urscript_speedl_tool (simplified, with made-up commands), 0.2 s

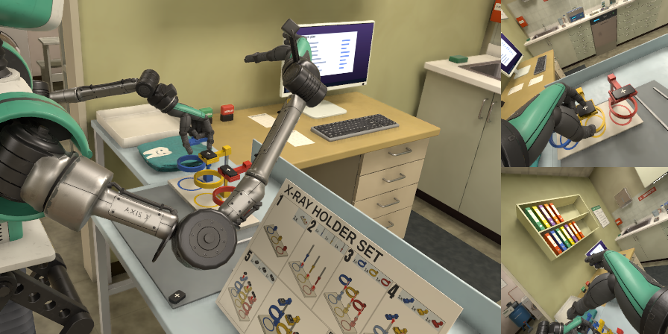R 61 260 1087, -65 16 75, 69 -28 66, 96, tips 15 -12 123, 21 106 124, 4 106 125, -13 107 122, -28 104 102. L -97 593 1274, 24 94 -26, -84 6 -54, 28, tips 15 -17 125, 15 -77 126, 6 -43 74, -10 -40 66, -21 -39 59. Base. Camera 1614, 3 45 89, 100 -8 0

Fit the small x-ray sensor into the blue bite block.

right: speedl(in_tool([0.000, 0.000, 0.000, 0.00, 0.00, 0.00]), a=5)
right: rq_move(0)
right: set_thumb([0.000, 0.000, 0.000])
right: set_index([0.000, 0.000, 0.000])
right: set_middle([0.000, 0.000, 0.000])
right: set_ring([0.000, 0.000, 0.000])
right: set_little([0.000, 0.000, 0.000])
left: speedl(in_tool([0.002, 0.000, -0.005, 0.00, 0.00, 0.00]), a=5)
left: rq_move(184)
left: set_thumb([0.000, 0.000, 0.000])
left: set_index([0.001, 0.006, 0.002])
left: set_middle([0.000, 0.000, 0.000])
left: set_ring([0.000, 0.000, 0.000])
left: set_little([0.000, 0.000, 0.000])
set_base([0.000, 0.000, 0.00])
